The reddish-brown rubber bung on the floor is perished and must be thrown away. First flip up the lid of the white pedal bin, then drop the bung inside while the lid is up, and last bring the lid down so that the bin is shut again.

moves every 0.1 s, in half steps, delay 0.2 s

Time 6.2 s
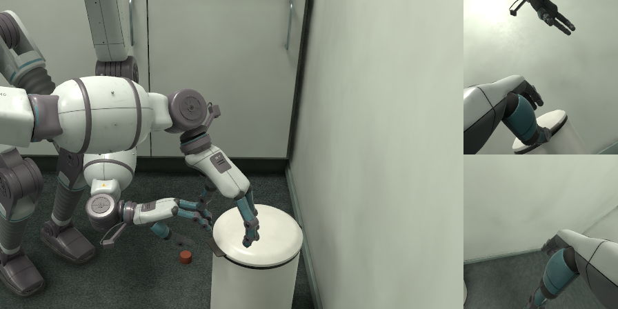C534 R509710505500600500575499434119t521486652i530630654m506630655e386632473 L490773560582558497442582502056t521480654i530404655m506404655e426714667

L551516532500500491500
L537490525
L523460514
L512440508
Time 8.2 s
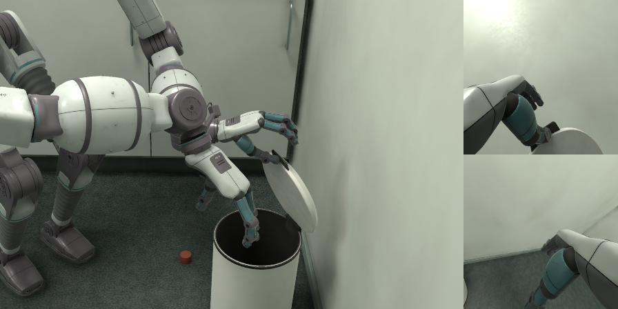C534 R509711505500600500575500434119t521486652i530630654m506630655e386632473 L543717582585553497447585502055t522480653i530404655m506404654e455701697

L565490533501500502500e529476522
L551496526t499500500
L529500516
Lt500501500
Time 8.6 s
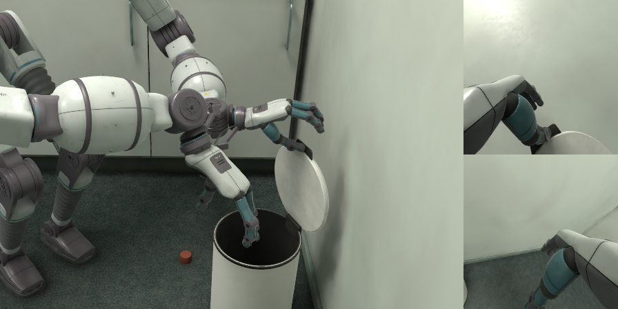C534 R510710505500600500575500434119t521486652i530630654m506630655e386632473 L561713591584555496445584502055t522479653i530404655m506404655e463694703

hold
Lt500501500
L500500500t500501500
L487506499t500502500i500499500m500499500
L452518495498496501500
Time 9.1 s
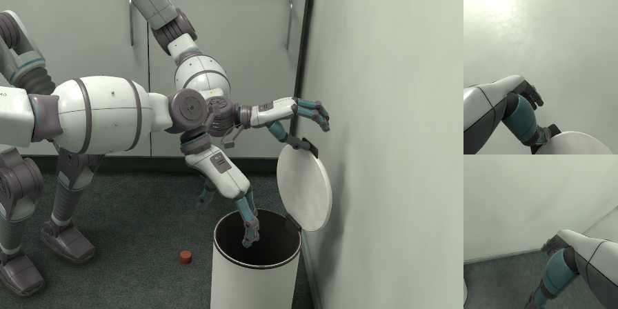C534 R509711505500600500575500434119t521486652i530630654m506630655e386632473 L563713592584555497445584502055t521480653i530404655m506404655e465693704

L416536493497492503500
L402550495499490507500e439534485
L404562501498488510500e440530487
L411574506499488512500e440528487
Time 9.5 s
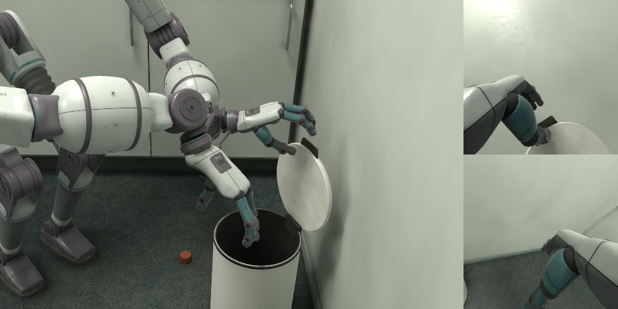C534 R509711505500600500575500434119t521486652i530630654m506630655e386632473 L552717592583556499444583499058t521481653i530403655m506403655e459696703

L416582513499488513500e436526489
L425588518500490515500e438522494
L431592522499490518500e441518495
L436594524498490521500e446516497
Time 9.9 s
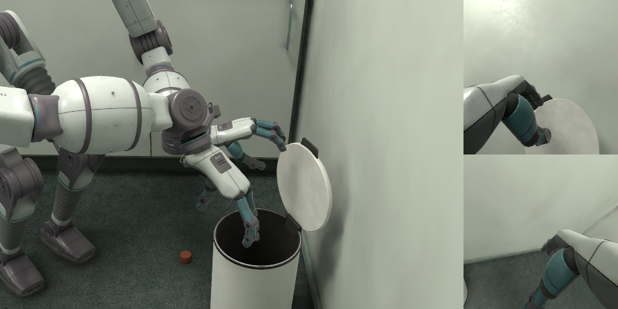C534 R509710505500600500575500434119t521486652i530630654m506630655e386632473 L534732594578563504438578494058t521481653i530403655m506403655e447702701

L440596528498490521500e449512498
L444598531498490521500e452510501
L447598534499490522500e456506500
L450598535499492522500e460506502
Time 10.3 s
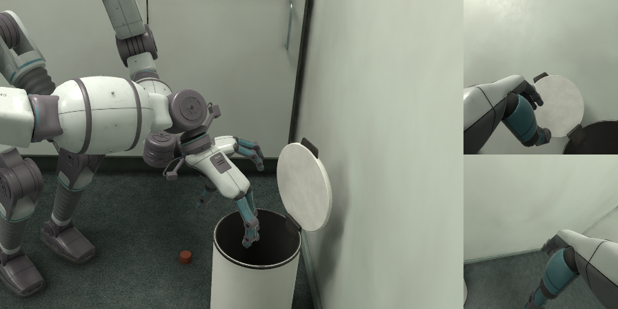C534 R509711505500600500575500434119t521486652i530630654m506630655e386632473 L521752599569572508428569489058t521481653i530403655m506403655e436705701

L453598538499492522500e462504503
L453600538499492522500e467504504
L457600541497492523500e470502502
L459600542497492523500e473500503
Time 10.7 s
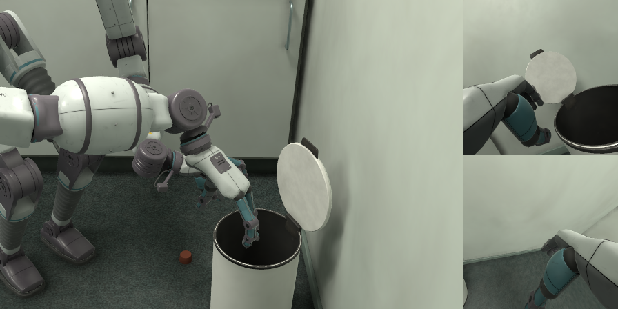C534 R509711505500600500575500434119t521486652i530630654m506630655e386632473 L512769606558581511421559485058t521481653i530403655m506403655e427706702

L458600543497494523500e476500504
L458600543497494523500e477500503
L461600546497494523500e482500504
L462598547495494524500e485500505
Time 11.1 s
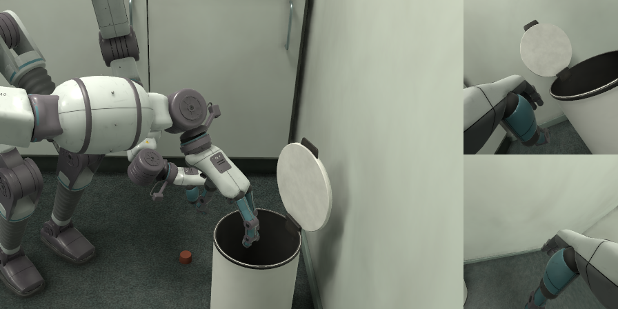C534 R509710505500600500575500434119t521486652i530630654m506630655e386632473 L502793615543590512413544479058t521481653i530403655m506403655e422706702

L460598548494494522500e487498506
L458598549494494522500e488498503
L460598548493496523500e492500501
L458598549493496525500e495500502
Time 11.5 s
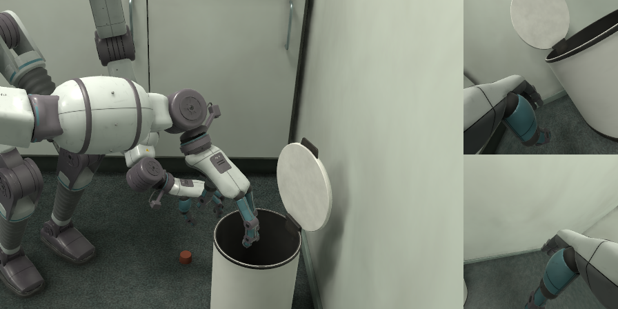C534 R509710505500600500575500434119t521486652i530630654m506630655e386632473 L493813625528595511408530474058t521481653i530403655m506403655e419706703

L457596552491496524500e496500502
L456594550491496524500e498500501
L456590550490496522500e498500501
L459578542490498517500
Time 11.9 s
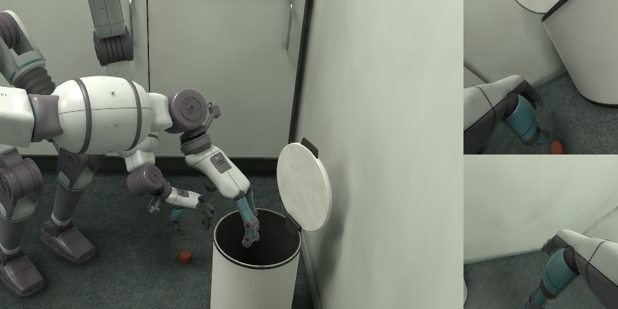C534 R509711505500600500575500434119t521486652i530630654m506630655e386632473 L485830633514599507406515471058t521481653i530403655m506403655e417707703

L469556533491498515500
L481530517
hold
hold
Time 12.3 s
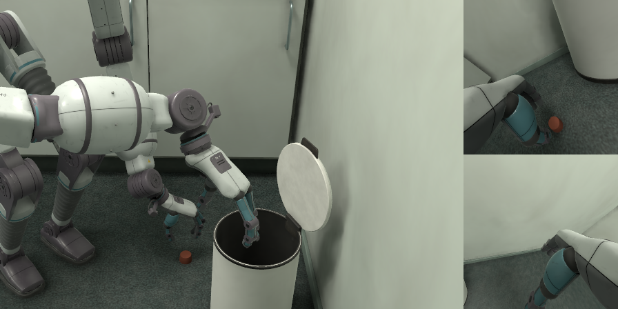C534 R509710505500600500575500434119t521486652i530630654m506630655e386632473 L476847642500600500405500468058t521481653i530403655m506403655e417707702

hold
L507526497
L512554493
L513572490
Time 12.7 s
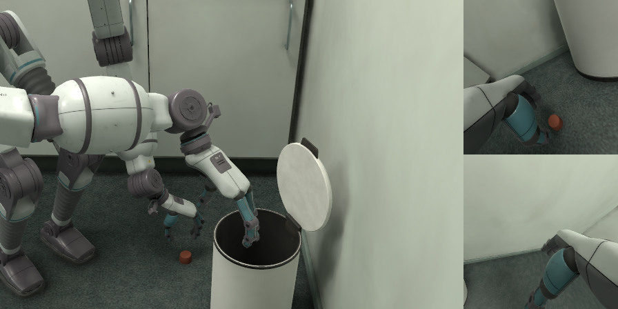C534 R509710505500600500575500434119t521486652i530630654m506630655e386632473 L476848642500600500405500468058t521481653i530403655m506403655e417707702

L506570493t500498500i500502500m500502500
L503562497t500495500i500505500m500505500
L499550498t500495500i500505500m500505500
L498534501t500496500i500505500m500505500
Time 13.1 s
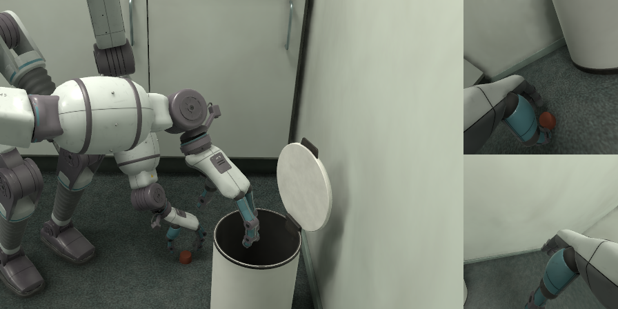C534 R510711505500600500575500434119t521486652i530630654m506630655e386632473 L478861641500600500405500468056t521480653i530404655m506404655e420711689

L498522501500500500500t500496500i500506500m500505500
L500512500i500506500m500505500
Lt500496500i500506500m500505500
Lt500496500i500501500m500505500
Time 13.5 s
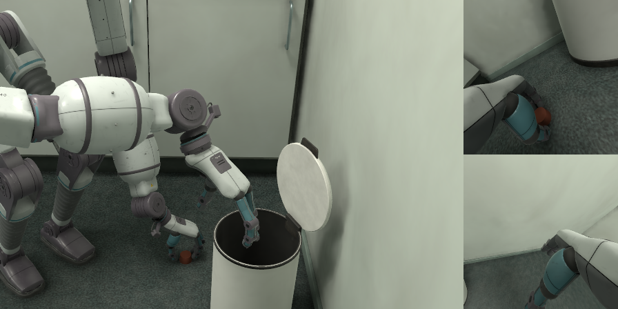C534 R509710505500600500575500434119t521486652i530630654m506630655e386632473 L478868641500600500405500468044t521475653i530411655m506411654e422713679

Lt500496500m500505500
L500502500t500496500m500505500
Lt500495499i500505499m500502499
Lt501484496i500513497m500505498
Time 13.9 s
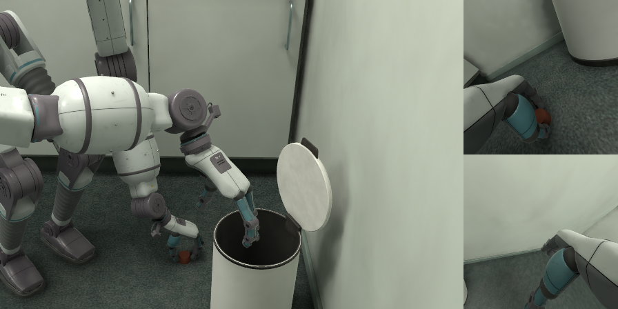C534 R509710505500600500575500434119t521486652i530630654m506630655e386632473 L478868641500600500405500468036t521471653i530414655m506416655e423713678

Lt502472492i500519495m500509497
Lt503470491i500519494m500510496
Lt502478494i499514496m500508497
Li499514496
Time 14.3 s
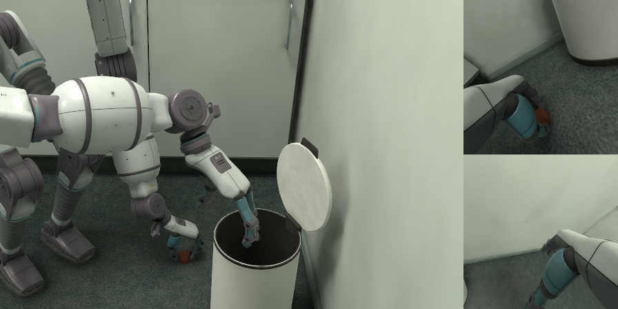C534 R509711505500600500575500434119t521486652i530630654m506630655e386632473 L478868641500600500405500468031t521469653i530417654m506418654e423713678

L500486500e501494522
L500458500
L504434498504500498500
L508418492507500497500t502475492i500516495m501508497
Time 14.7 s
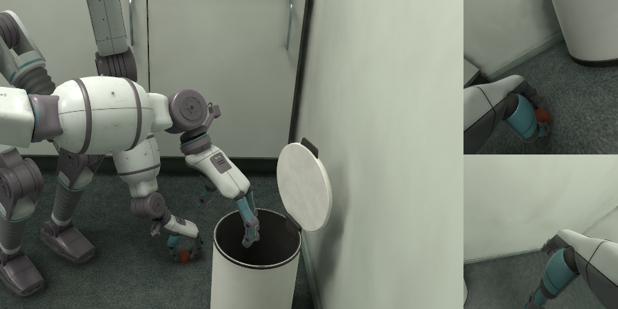C534 R509711505500600500575500434119t521486652i530630654m506630655e386632473 L478868641500600500405500468030t521468653i530418654m505418654e423713679

L514408483512500493500t503471491i500518494m501509497
L518400481518500490500t503468489i500521493m501510496e485488546
L522396475517500488500e492490536
L525392472517500488500t504467489i499523493m501513496e495490528
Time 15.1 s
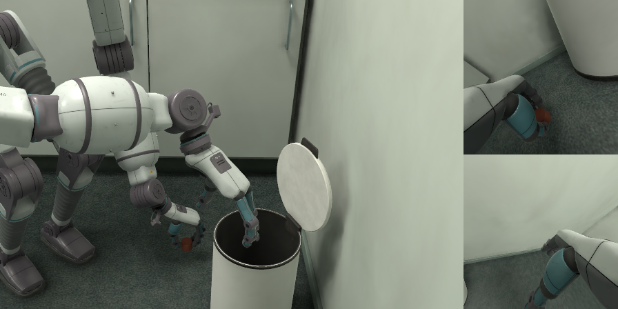C534 R509711505500600500575500434119t521486652i530630654m506630655e386632473 L480850639503600506405505468029t521467652i530418654m506418654e419710693

L527394471514502487500e495492524
L527394466512502488500e497494519
L527396466510502489500e501494517
L530396463508502488500e506494513
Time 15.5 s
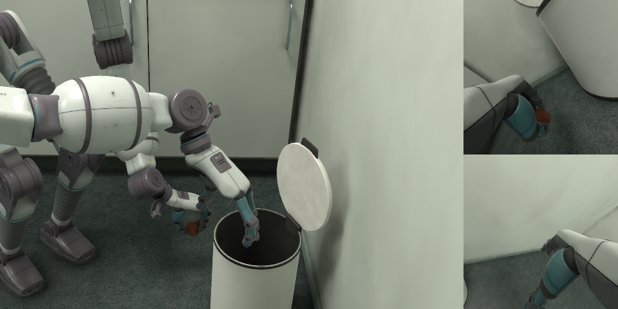C534 R509710505500600500575500434119t521486652i530630654m506630655e386632473 L485829634511598516406516470028t521467653i531419654m506419654e417708699

L533398461505504487500e510494509
L534400459505506487500e512496508
L538402457503506488500e516498506
L539406454499508487500e521500502
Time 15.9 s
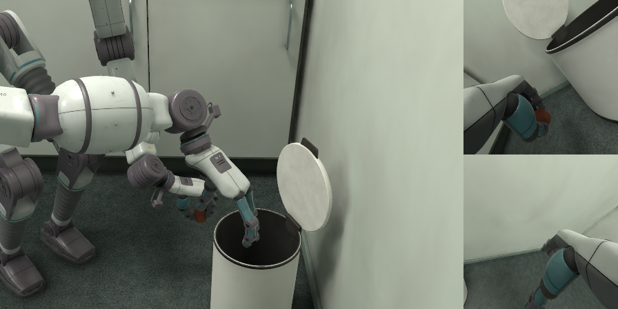C534 R509710505500600500575500434119t521486652i530630654m506630655e386632473 L491808626519596520407524473028t521467653i531419654m506419654e418706703

L544408450497508488500e524498500
L544412446495510489500e529498496
L548418440495512489500e534500492
L552426435493514488500e538500488
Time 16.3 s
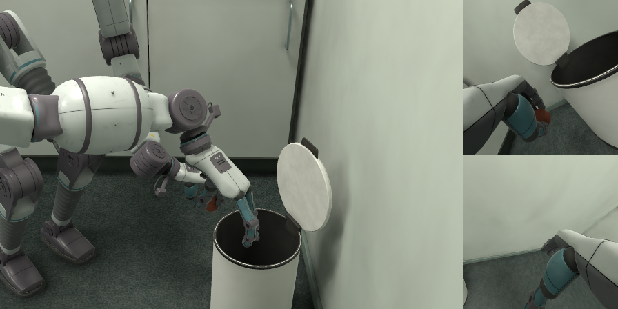C534 R509710505500600500575500434119t521486652i530630654m506630655e386632473 L498792618527595518408530477028t521467653i531419654m506419654e422706704

L559440430491516489500t505466488e544502481
L563456424490518491500e549502476
L565480419490520493500e553504466
L567504418492520497500e555504456
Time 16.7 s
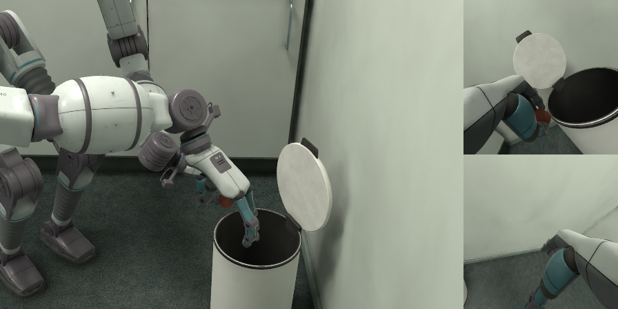C534 R509710505500600500575500434119t521486652i530630654m506630655e386632473 L510776603536593510408537485028t521467653i531419654m506419654e429706701

L564532422495520498500e553506451
L560552428496520500500e548506444
L549564437498518501500e540506443
L541562449501514502500e533504446
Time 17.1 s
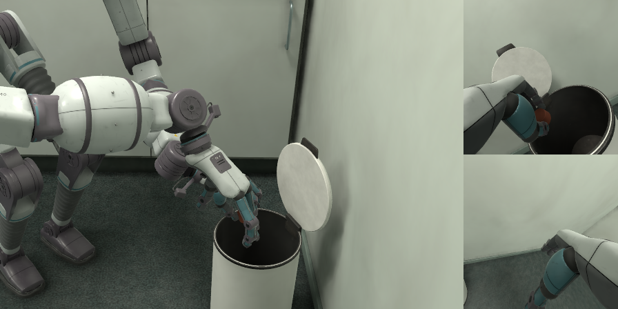C534 R509710505500600500575499434119t521486652i530630654m506630655e386632473 L522776589539592502408539494028t521467653i531419654m506419654e440707693

L527548466501510502500
L511526486
L501508497
Lt505469490i498521493
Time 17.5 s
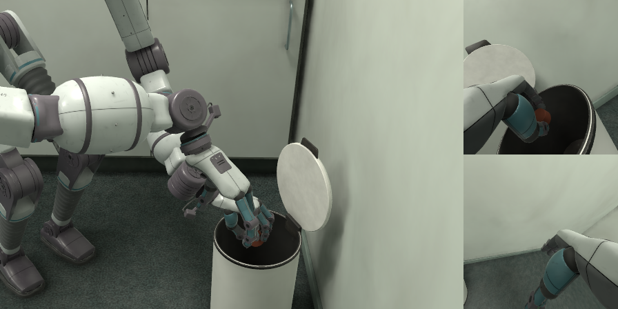C534 R510711505500600500575500434119t521486652i530630654m506630655e386632473 L530789578538592499408538504028t521467653i531419654m506419654e446708682

Lt505475493i499516495m500509497
Lt503482496i499512497m500507498
L500496500t500493499i500504499m500502499
R500500500 L500492500t499499500i501500500m500499500
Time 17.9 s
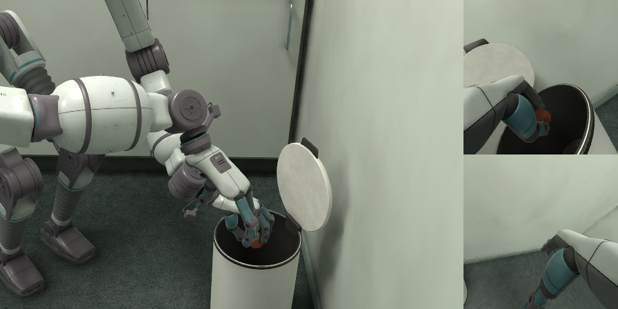C534 R509710505500600500575500434119t521486652i530630654m506630655e386632473 L530789577538593498408538504029t523468653i530419654m506419654e446708682

L500488500t499499499i501500500
L500486500t499499499i500499500m500499500
L501466502501498497500t500499500m500499500
L501442502501496493500t500501500i500497500m501497500
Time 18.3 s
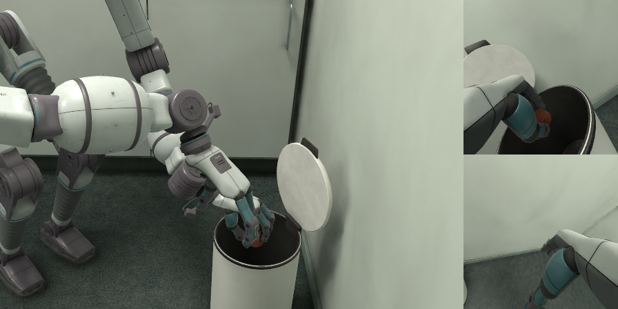C534 R509711505500600500575500434119t521486652i530630654m506630655e386632473 L530787577538593498408538504033t522471653i531417655m506417655e446708682

L504414505501494488500t500505499i500493499m501492499e501496517
L508396508502492484500t500506499i499491499m500490499e506494519
L515386513501490482500t500504500i499495500m499494500e509492520
L520384515501490482500t500501501m499499501e509494516
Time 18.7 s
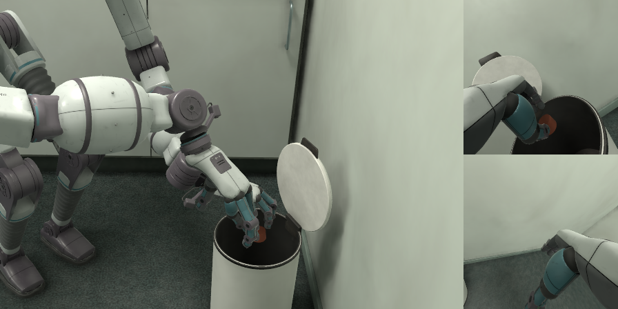C534 R509711505500600500575500434119t521486652i530630654m506630655e386632473 L531774578543590500410543501042t521474653i531412654m507412654e446708685

L526386519504490483500t500499501e513492514
L531386521503490481500i500501500m500501500e518492512
L536390523503490481500e521490513
L540392526503490481500e524488509
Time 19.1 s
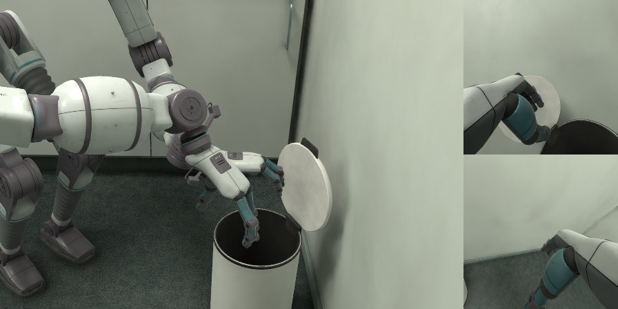C534 R509711505500600500575500434119t521486652i530630654m506630655e386632473 L536751582553585504415553496047t521476653i530408655m506408655e448706689

L547394527502490479500e527486508
L548400529502490479500e530486509
L545414528503490481500e528488505
L541430524502492484500e525490502
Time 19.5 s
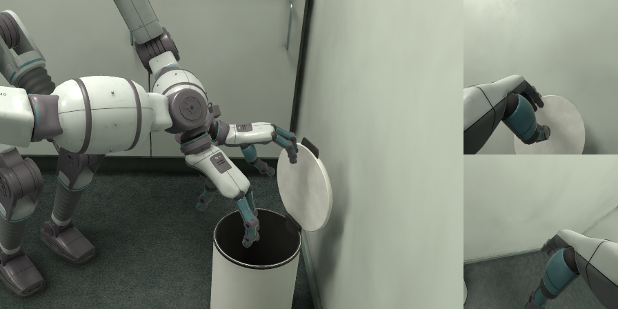C534 R509710505500600500575500434119t521486652i530630654m506630655e386632473 L543732586562578507422562492046t521475653i530409655m506409655e453703691

L525458513e515494500
L511486504500498496500e506498499
hold
hold
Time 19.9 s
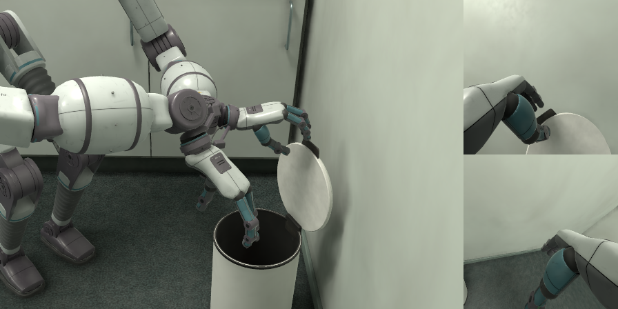C534 R509711505500600500575500434119t521486652i530630654m506630655e386632473 L551717591569571511430570489046t521475653i530409655m506409655e457701692

hold
L524510516
L548520529
L553536531
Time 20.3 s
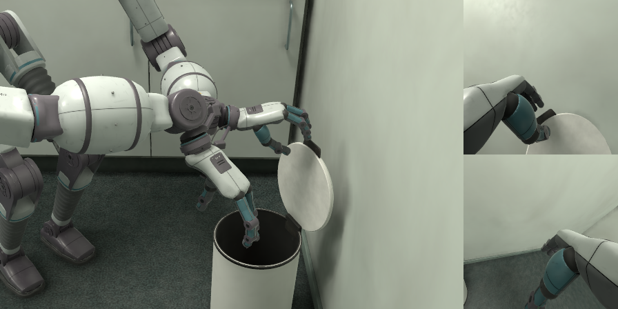C534 R510711505500600500575500434119t521486652i530630654m506630655e386632473 L552717591570571511430571488046t521475653i530409655m506409655e458701692

L534546518e510494507
L499542498
L466530482501500497500
L432522464500500496500
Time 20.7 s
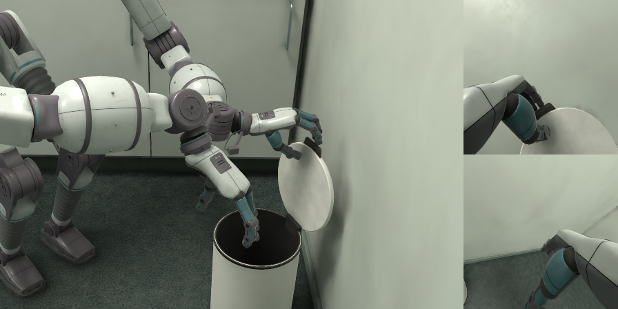C534 R509711505500600500575500434119t521486652i530630654m506630655e386632473 L560724596570571512430571488047t521475653i530408655m506409655e459700694

L415514456502500495500e461524471
L403516449501500493500e459526466
L402522445502500490500e456526460
L405536437502500490500i500501500e453528448
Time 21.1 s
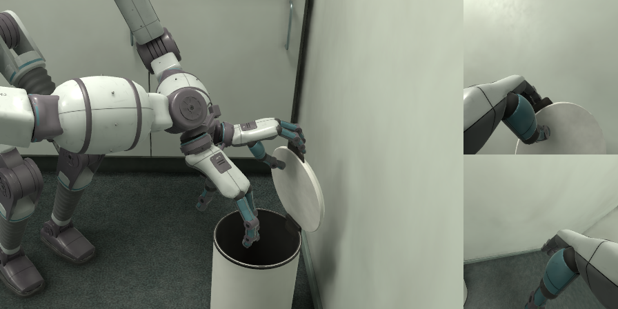C534 R510711505500600500575500434119t521486652i530630654m506630655e386632473 L549728590571569512432572489047t521475653i530408655m506409655e454703690

L413544431502500490500e456526439
L416554434501500488500i500501500e457524436
L415560441503500486500e456522439
L417570449503500486500e456518441
